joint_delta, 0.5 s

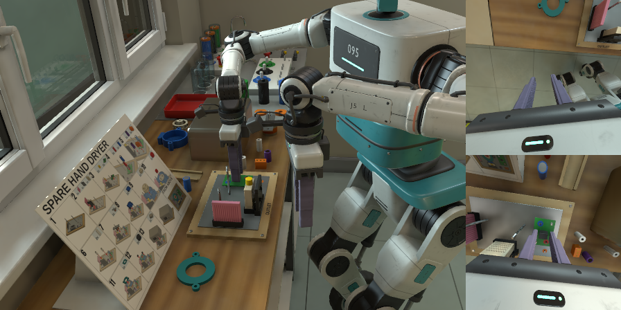R joints 74 40 -86 110 -103 89 -82, 411 -148 50, 0 0 -100, -47 -88 0, 32. L joints 113 60 -104 116 103 -91 39, 399 271 198, 0 0 -100, -26 -97 0, 40. Torso joints 314. Base. Camera 712 955 764, -22 -84 -50, -95 30 -8

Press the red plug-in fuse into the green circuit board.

R546502523455527529389514 B500500500
